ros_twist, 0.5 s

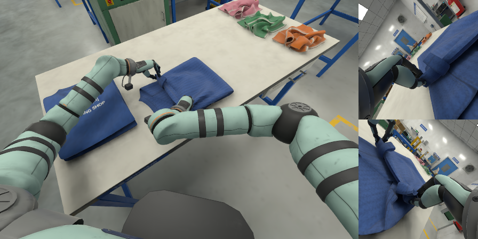R 476 67 845, 34 -10 -94, 90 -25 35, 4, tips 13 28 105, 14 45 106, 4 44 104. L 635 227 845, 31 -31 -90, -64 64 -43, 3, tips 12 -28 105, 18 -43 106, 4 -44 106. Base. Head 11 49. Camera 160 18 1305, 50 13 -86, 20 -98 -3

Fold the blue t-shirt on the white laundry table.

right_twist: {linear: {x: -0.007, y: 0.007, z: -0.010}, angular: {x: 0.01, y: 0.02, z: 0.01}}
right_gripper: {position: 0.000}
right_thumb: {thumb_x: 0.000, thumb_y: 0.000, thumb_z: 0.000}
right_index: {index_x: 0.000, index_y: 0.000, index_z: 0.000}
right_middle: {middle_x: 0.000, middle_y: 0.000, middle_z: 0.000}
left_twist: {linear: {x: -0.007, y: 0.008, z: -0.009}, angular: {x: 0.00, y: -0.01, z: 0.00}}
left_gripper: {position: 0.000}
left_thumb: {thumb_x: 0.000, thumb_y: 0.000, thumb_z: 0.000}
left_index: {index_x: 0.000, index_y: 0.000, index_z: 0.000}
left_middle: {middle_x: 0.000, middle_y: 0.000, middle_z: 0.000}
cmd_vel: {linear: {x: 0.000, y: 0.000}, angular: {z: 0.000}}
head: {pan: 0.00, tilt: 0.00}
